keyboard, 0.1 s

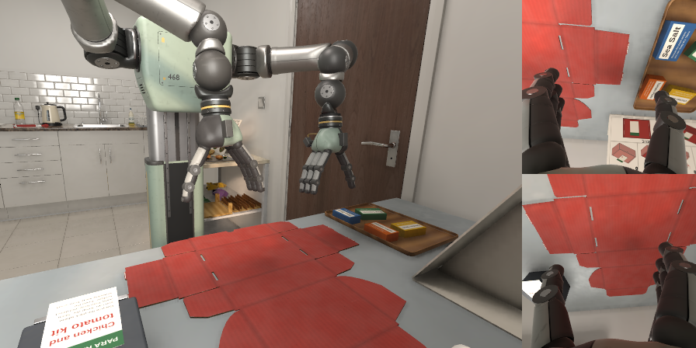R -72 159 549, 11 98 -14, 87 -3 50, 126, tips 0 -75 145, 23 74 147, 0 74 147, -23 74 147. L 188 186 704, 6 99 -16, 88 3 48, 126, tips 0 76 145, 23 -74 147, 0 -74 147, -23 -74 147. Base. Camera 1146, 1 22 97, 100 -3 0

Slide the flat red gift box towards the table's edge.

R> a8 f10 s19 l1 L> a7 f4 s20 k1
